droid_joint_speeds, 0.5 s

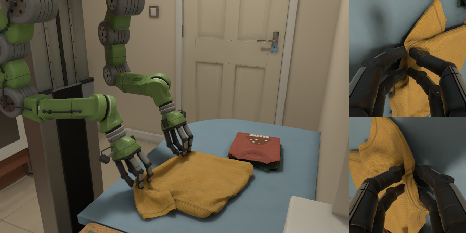R joints -14 -43 33 108 155 80 -10, 397 -129 44, 49 8 -87, -87 0 -49, 0, tips 19 -5 148, 18 8 149, -18 6 148, -18 -10 148. L joints -18 -39 28 110 152 82 -6, 397 114 41, 49 -8 -87, 87 0 49, 0, tips 18 8 147, 18 -7 148, -18 -6 147, -18 5 148. Torso joints 724. Base. Camera 930 -765 574, -51 78 -36, 84 55 0

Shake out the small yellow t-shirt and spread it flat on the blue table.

[-0.10, -0.13, -0.07, 0.08, -0.03, -0.08, 0.15, 1.00, 0.000, 0.000, 0.000, 0.000, 0.000, 0.000, 0.000, 0.000, 0.000, 0.000, 0.000, 0.000, -0.13, -0.13, -0.07, 0.07, -0.06, -0.08, 0.21, 1.00, 0.000, 0.000, 0.000, 0.000, 0.000, 0.000, 0.000, 0.000, 0.000, 0.000, 0.000, 0.000, 0.000, 0.000, 0.000, 0.000]
